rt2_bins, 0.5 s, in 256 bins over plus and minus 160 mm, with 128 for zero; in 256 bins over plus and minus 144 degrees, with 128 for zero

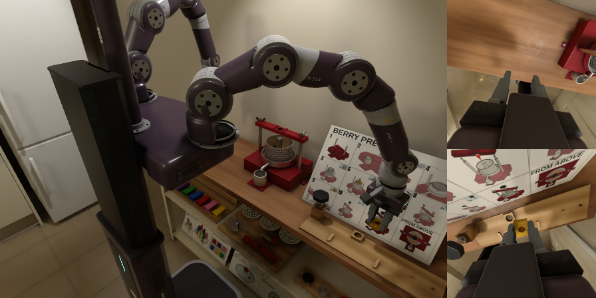R 372 -543 907, 1 -1 -100, -13 -99 1, 28. L 417 208 1034, 1 0 -100, 6 -100 0, 45. Base. Camera -337 -653 1539, 58 62 -53, 71 -70 -4

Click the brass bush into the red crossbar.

0 150 213 177 128 128 163 206 128 128 128 128 128 128 133 128 128 128
